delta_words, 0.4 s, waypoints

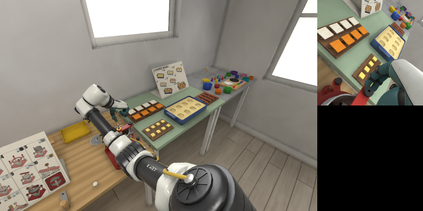R -212 479 594, -1 100 0, 62 0 79, 39, tips 15 19 124, 24 74 125, 7 74 125, -10 40 66, -21 39 60. Base. Camera 746, 0 56 83, 100 0 0

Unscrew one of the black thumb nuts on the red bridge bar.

R right 45 down 23 away 20 cw 20 open 1t500500500i500500500m500500500r500500500l500500500 B500500500
